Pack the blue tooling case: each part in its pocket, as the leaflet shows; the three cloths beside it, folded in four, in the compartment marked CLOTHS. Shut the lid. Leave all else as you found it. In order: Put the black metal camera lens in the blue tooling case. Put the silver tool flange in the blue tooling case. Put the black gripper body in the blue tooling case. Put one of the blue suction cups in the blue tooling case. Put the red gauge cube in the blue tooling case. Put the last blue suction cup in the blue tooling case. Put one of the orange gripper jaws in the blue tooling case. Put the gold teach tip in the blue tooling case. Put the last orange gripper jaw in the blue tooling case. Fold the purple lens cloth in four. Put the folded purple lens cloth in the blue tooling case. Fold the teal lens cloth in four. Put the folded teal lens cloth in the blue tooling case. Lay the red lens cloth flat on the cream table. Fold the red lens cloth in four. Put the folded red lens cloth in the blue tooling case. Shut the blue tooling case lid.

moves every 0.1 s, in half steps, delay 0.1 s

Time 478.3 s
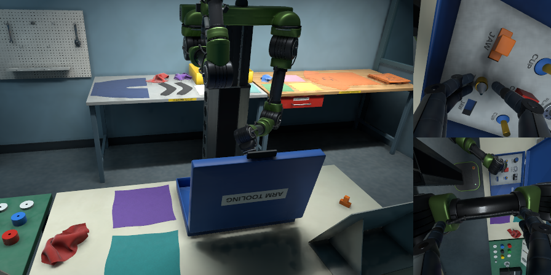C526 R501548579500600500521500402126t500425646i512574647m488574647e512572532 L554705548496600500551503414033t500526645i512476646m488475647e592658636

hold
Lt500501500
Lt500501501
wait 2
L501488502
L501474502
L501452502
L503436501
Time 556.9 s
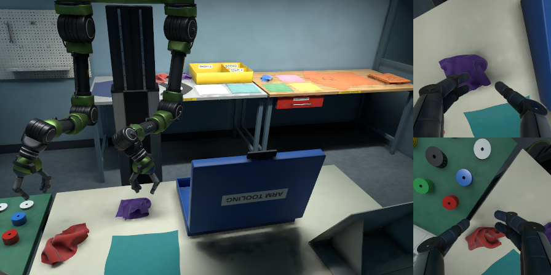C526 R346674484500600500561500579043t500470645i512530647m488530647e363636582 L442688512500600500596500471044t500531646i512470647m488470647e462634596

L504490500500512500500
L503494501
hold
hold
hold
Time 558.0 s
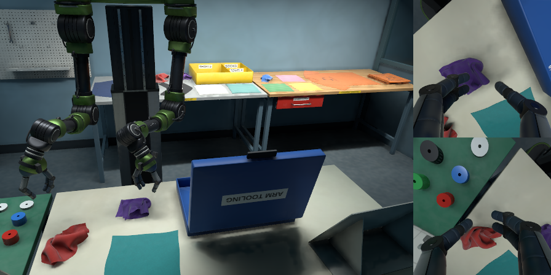C526 R351676486500600500556500583032t500475645i512524647m488524647e364637586 L445686513500600500589500454044t500531646i512470647m488470647e464635600

R591524551500472500500t500504499i500497499m500497499 L544496524498544501500
R596528553500470500500t500510497i500492498m500493498 L546496525498546501500
R596528553500468500500t500494503i500503502m500503502 L546496525500546500500
R598528553499468498500 L546496525500546500500
R598528553501468497500 L546498523500546500500
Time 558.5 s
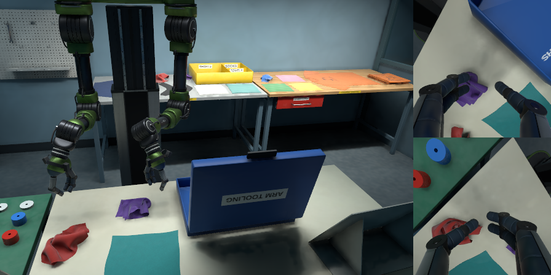C526 R370681496499600500539500592015t500485643i512516645m488517645e364637597 L454686517500600500570500428044t500531646i512470647m488470647e470637612

R597528555501470497500 L544498524497546499500
R596528553499470498500t500499500 L540498521497542499500
R596528553499470498500 L535496519498536501500
R596528553499470498500 L528496514500528500500
R596528553502470499500 L520498511500520500500
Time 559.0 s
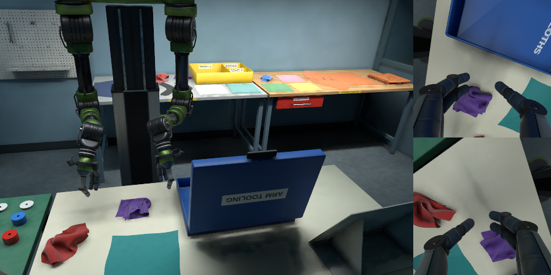C526 R390687507499600500517501599026t500478646i512521647m488521647e361637604 L463685522500600500543500410044t500531646i512470647m488470647e473637622

R593530551502470499500
R587532549502470499500 L504500505
R573536540501474497500
R557542534501478497500
R540542521501484497500
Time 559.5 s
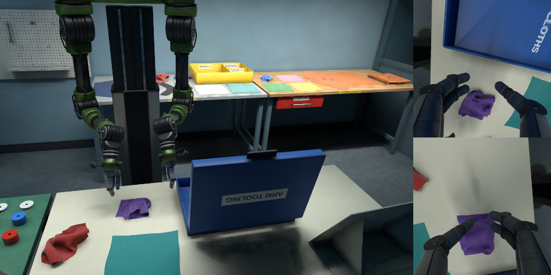C526 R410694517499600500495500600026t500478646i512521647m488521647e358637604 L466685523500600500535500406044t500531646i512470647m488470647e473637625

R529540516502488499500
R520538511502490499500
R515536509500490500500
R512536508499492498500
R511534506499492498500
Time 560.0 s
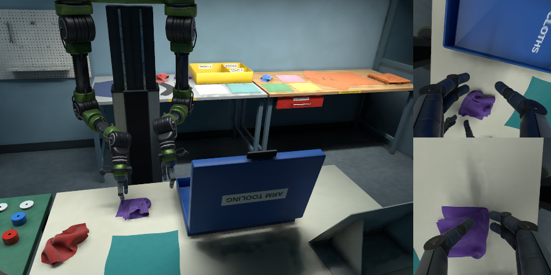C526 R416703521499600501485499599026t500478646i512521647m488521647e358637603 L466685523500600500535500406044t500531646i512470647m488470647e473637625

R507528506
R503520503
R501516502
R501512502
R499512503
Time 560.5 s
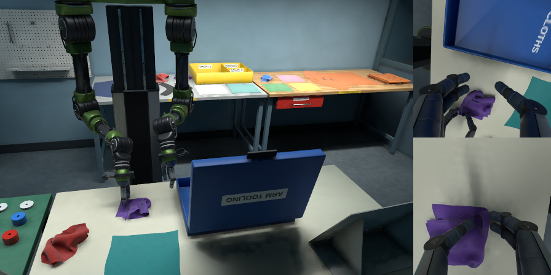C526 R418709521500600501482499598026t500478646i512521647m488521647e359637602 L466685523500600500535500406044t500531646i512470647m488470647e473637625

R499510503
hold
R499504503
R499504503
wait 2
Rt500504500i500495500m500495500
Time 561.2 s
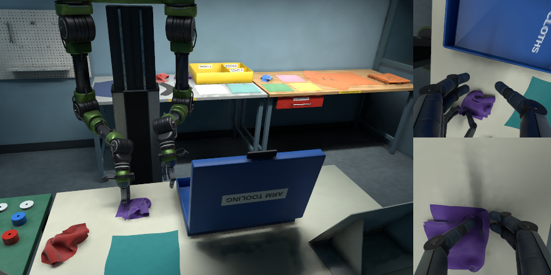C526 R418710521500600500482500598026t500478645i512521647m488521647e359637602 L466685523500600500535500406044t500531646i512470647m488470647e473637625

hold
Rt500504500i500495500m500495500
Rt500504500i500494500m500495500
Rt500504500m500495500
Rt500504500i500494500m500495500
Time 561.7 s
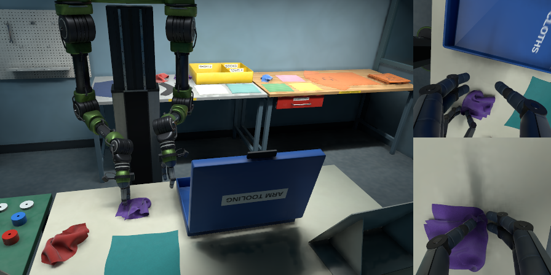C526 R418710521500600500482500598015t500483645i512515647m488515647e359637602 L466685523500600500535500406044t500531646i512470647m488470647e473637625

Rt500504501i500494500m500495500
Rt500504501i500494500m500495500
Rt500505500i500494500m500494500
Rt500501500i500494500m500494500
Ri500493499m500494499
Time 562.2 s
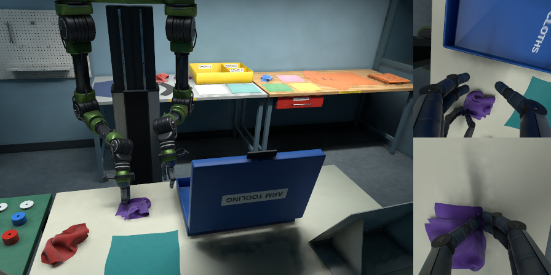C526 R418710521500600500482500598004t500487646i512507647m488508647e359637602 L466685523500600500535500406044t500531646i512470647m488470647e473637625

Ri500493499m500493499
Rt500508497i500494497m500495497
Rt500520491i500486492m500487493
Rt500530483i500478487m500480488
Rt500531481i500476485m500479487
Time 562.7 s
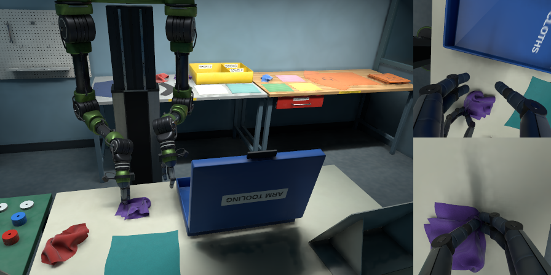C526 R418710521500600500482500598000t500488645i512503646m488502646e359637602 L466685523500600500535500406044t500531646i512470647m488470647e473637625

Rt500530482i500477486
Rm500479488
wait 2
R495494502
R488484503501502502500
R484470503
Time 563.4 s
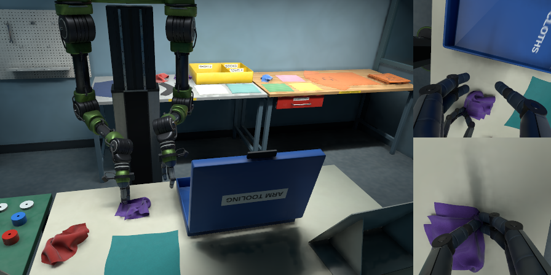C526 R418710521500600501482499598000t500490644i512503646m488502645e359637602 L466685523500600500535500406044t500531646i512470647m488470647e473637625

R481460502500504500500
R480456500
R478454499497506499500
R473456499498508501500
R467460499498508501500
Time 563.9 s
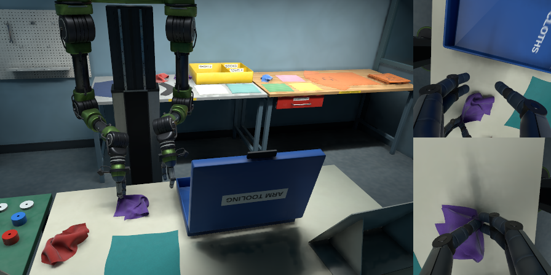C526 R413701521500600500486500599000t500490644i512502646m488502645e357636606 L466685523500600500535500406044t500531646i512470647m488470647e473637625

R460466498500510500500
R453474497500512500500
R446482498500514500500
R444486497500516500500
R442490497500516500500
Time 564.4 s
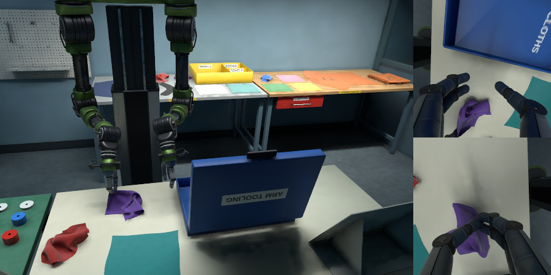C526 R404696520501600500493500600000t500490644i512502646m488502645e355636609 L466685523500600500535500406044t500531646i512470647m488470647e473637625

R441490496501516502500
R439490496499514503500
R441490496499514503500
R442490497498516501500
R442492497500516500500
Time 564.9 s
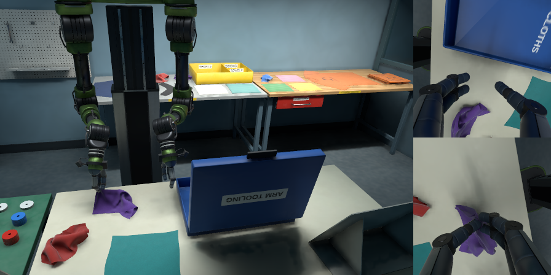C526 R392694519500600500505500600000t500490644i512502646m488502645e355635614 L466685523500600500535500406044t500531646i512470647m488470647e473637625

R439490496500516500500
R439490496500516500500
R439490496499516503500
R442492497499516503500
R442490497499516503500
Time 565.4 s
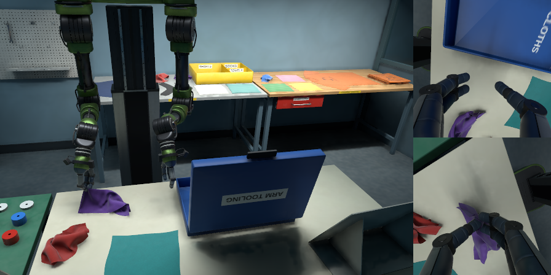C526 R379692518500600500516500599000t500490644i512502646m488502645e358634618 L466685523500600500535500406044t500531646i512470647m488470647e473637625

R444490497500514500500
R450492496500512500500
R460494498500510500500
R476496500
R487496501
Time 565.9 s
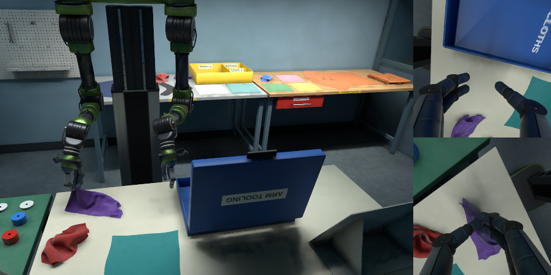C526 R368690517501600500526500597000t500490644i512502646m488502645e361634619 L466685523500600500535500406044t500531646i512470647m488470647e473637625

hold
hold
hold
hold
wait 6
R498500501500502500500 L489500500500502500500t500495500i500505500m500505500
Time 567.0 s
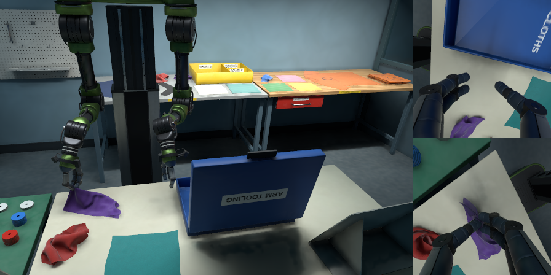C526 R367690517500600500526500596000t500490644i512502646m488502645e362634619 L466685523500600500535500406044t500531646i512470647m488470647e473637625

R496500500499502498500 L475500498500504500500
R491502500498504496500 L456500494500508500500t500495500i500505500m500505500
R489504500498506495500 L441502491500510500500t500497499
R485504500498508495500 L429502488500512500500t500488497i500509498m500509498
R484504498499508494500 L422502487500512500500t500495499i500504499m500503499
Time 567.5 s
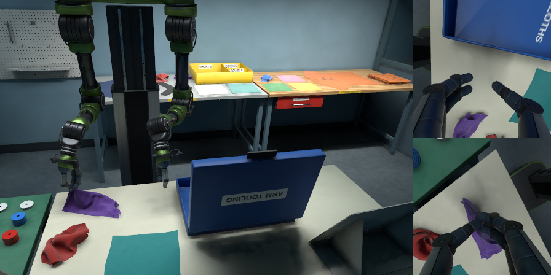C526 R366691516502600499529500596000t500490644i512502646m488502645e362634620 L458686522500600500531500405032t500525645i512476647m488476646e473637622

R484504498499508492500 L420502488500512500500t500489497i500509498m500508498
R484504498499508492500 L420502488500512500500t500504502i500497501m500497501
R482506499497508493500 L419502486499512503500
R482506499497508493500 L419502486499512503500t500507502
R482506499497508493500 L421502485499512503500
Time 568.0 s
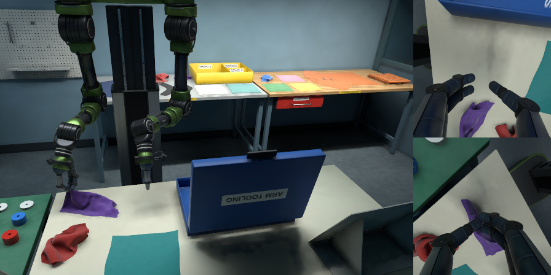C526 R363692516508600498534499594000t500490644i512502646m488502645e364634620 L441686518500600500523500403026t500522645i512479646m488479646e471637616

R484504498499508492500 L422504487500512500500
R482504499499508492500 L420502488500512500500
R484504498499508492500 L420502488500512500500
R484504498498508495500 L422502487501512502500
R487504499498506495500 L426502487501512502500
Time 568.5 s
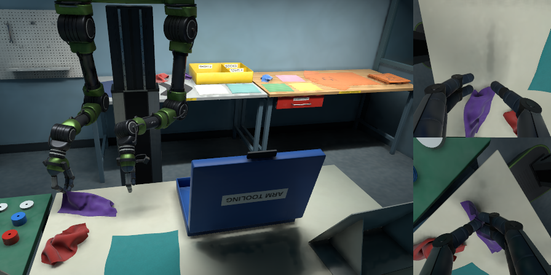C526 R359693515514599496540498592000t500490644i512502646m488502645e366634619 L424687515501600500514500401029t500524645i512477647m488478646e466636608

R489502500498506496500 L439500490499510503500
R492502501498504496500 L456500494498508501500
L475500498
hold
R501498502
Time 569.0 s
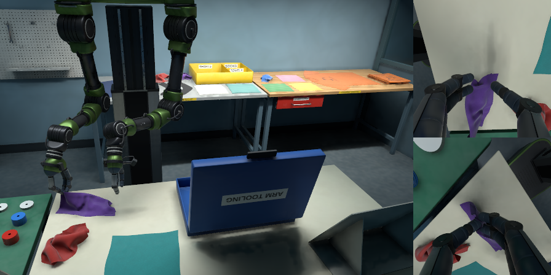C526 R357694514516599495543498590000t500491644i512502646m488502645e368634619 L414688513500600500508500400029t500524645i512477647m488478646e461635602

hold
hold
L494506505500502500500
L484516507500504500500
L468534512500508500500
L454550514500510500500
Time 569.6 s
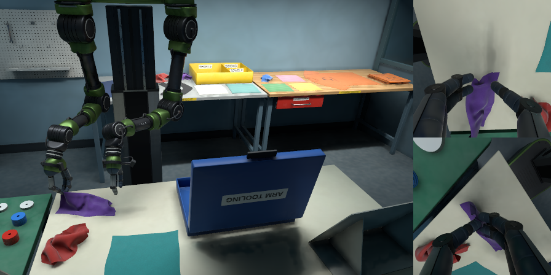C526 R357694514516599495543498590000t500491644i512502646m488502645e368634619 L412689513500600500506500400029t500524645i512477647m488478646e461635602

L445562518500512500500
L443566519500514500500
L456562515501510502500
L474552510501506502500
L490542507
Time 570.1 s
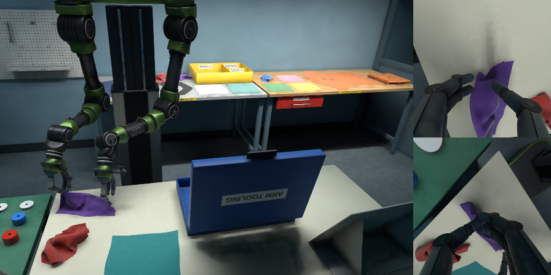C526 R357694514516599495543498590000t500491644i512502646m488502645e368634619 L401702516501600501498501400029t500524645i512477647m488477646e457634600

L497532503
L501524502
L501520502
L503516501500500500500
L503514501
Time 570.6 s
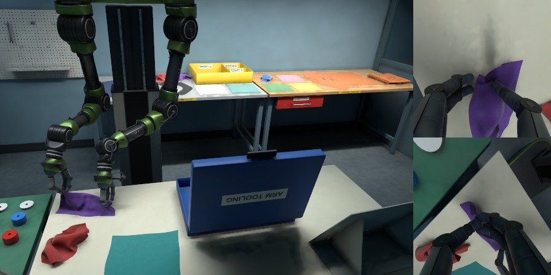C526 R357694514516599495543498590000t500491644i512502646m488502645e368634619 L400709517500600501498501400029t500524645i512477647m488477646e455633598

L501510502
hold
L502504504
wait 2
Lt500496500i500505500m500504500
hold
